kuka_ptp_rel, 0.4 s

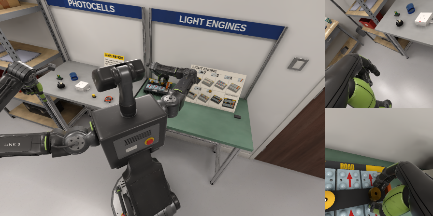R joints 90 59 -98 88 54 -93 108, 521 -462 83, 0 -1 -100, 21 -98 1, 28, tips 16 25 124, 24 68 125, 6 68 125, -10 42 56, -22 41 51. L joints 144 74 -105 123 89 -98 63, 379 331 334, 0 0 -100, -95 -32 1, 36, tips 15 -12 124, 15 -82 125, 6 -43 74, -10 -40 66, -22 -39 59. Torso joints 426. Base. Camera -421 117 870, 60 -38 -70, -49 -87 5

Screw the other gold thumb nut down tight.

R: PTP_REL {A1 0.24, A2 13.31, A3 -0.57, A4 7.60, A5 2.24, A6 30.27, A7 -42.95}
R: GRIP(29.2)
R: SET_thumb({thumb_x -0.8, thumb_y -0.9, thumb_z 0.0})
R: SET_middle({middle_x 0.0, middle_y 1.0, middle_z 0.1})
R: SET_ring({ring_x 0.2, ring_y -3.2, ring_z 5.4})
R: SET_little({little_x 0.5, little_y -0.7, little_z 3.1})
L: PTP_REL {A1 -0.10, A2 0.03, A3 -0.08, A4 0.04, A5 -0.11, A6 0.12, A7 0.02}
L: GRIP(36.1)
